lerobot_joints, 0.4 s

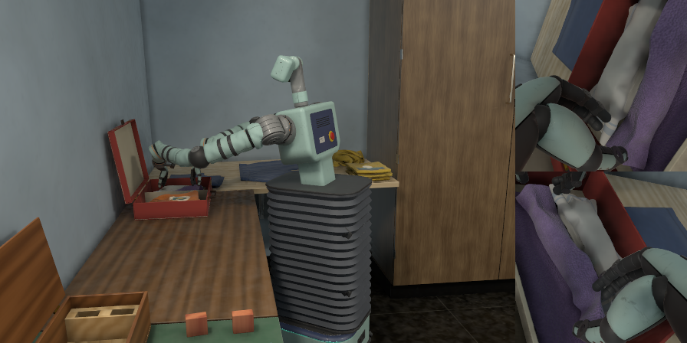R joints 95 2 -83 57 83 -89 134, 546 151 72, -9 22 -97, 91 -38 -17, 36, tips 13 15 105, 17 64 106, 3 64 105. L joints 66 41 -37 54 98 -73 -36, 681 246 74, 17 17 -97, -43 90 8, 30, tips 13 -18 104, 17 -60 105, 3 -60 105. Torso joints 206. Base. Camera -837 1815 625, 51 -83 -23, -85 -52 -3
{"right_j1.pos": 94.9, "right_j2.pos": 2.1, "right_j3.pos": -83.0, "right_j4.pos": 57.2, "right_j5.pos": 83.1, "right_j6.pos": -89.3, "right_j7.pos": 134.0, "right_grip.pos": 45, "right_thumb_x.pos": 12.8, "right_thumb_y.pos": 15.0, "right_thumb_z.pos": 104.7, "right_index_x.pos": 17.4, "right_index_y.pos": 63.8, "right_index_z.pos": 105.7, "right_middle_x.pos": 3.5, "right_middle_y.pos": 63.7, "right_middle_z.pos": 105.2, "left_j1.pos": 65.8, "left_j2.pos": 40.9, "left_j3.pos": -37.4, "left_j4.pos": 53.9, "left_j5.pos": 98.1, "left_j6.pos": -73.4, "left_j7.pos": -36.0, "left_grip.pos": 37, "left_thumb_x.pos": 12.7, "left_thumb_y.pos": -17.8, "left_thumb_z.pos": 104.4, "left_index_x.pos": 17.3, "left_index_y.pos": -60.0, "left_index_z.pos": 105.2, "left_middle_x.pos": 3.4, "left_middle_y.pos": -60.0, "left_middle_z.pos": 105.1, "t1.pos": 205.7, "forward.pos": 0.0, "left.pos": 0.0, "turn_left.pos": 0.0}

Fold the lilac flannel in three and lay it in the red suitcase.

{"right_j1.pos": 94.9, "right_j2.pos": 3.1, "right_j3.pos": -82.1, "right_j4.pos": 58.2, "right_j5.pos": 83.8, "right_j6.pos": -89.0, "right_j7.pos": 133.4, "right_grip.pos": 45, "right_thumb_x.pos": 13.0, "right_thumb_y.pos": 14.7, "right_thumb_z.pos": 104.9, "right_index_x.pos": 17.4, "right_index_y.pos": 64.0, "right_index_z.pos": 105.7, "right_middle_x.pos": 3.5, "right_middle_y.pos": 64.2, "right_middle_z.pos": 105.1, "left_j1.pos": 66.6, "left_j2.pos": 40.9, "left_j3.pos": -38.0, "left_j4.pos": 53.9, "left_j5.pos": 97.7, "left_j6.pos": -74.4, "left_j7.pos": -34.9, "left_grip.pos": 37, "left_thumb_x.pos": 12.8, "left_thumb_y.pos": -17.7, "left_thumb_z.pos": 104.4, "left_index_x.pos": 17.2, "left_index_y.pos": -60.8, "left_index_z.pos": 105.3, "left_middle_x.pos": 3.4, "left_middle_y.pos": -60.5, "left_middle_z.pos": 105.1, "t1.pos": 205.6, "forward.pos": 0.0, "left.pos": 0.0, "turn_left.pos": 0.0}
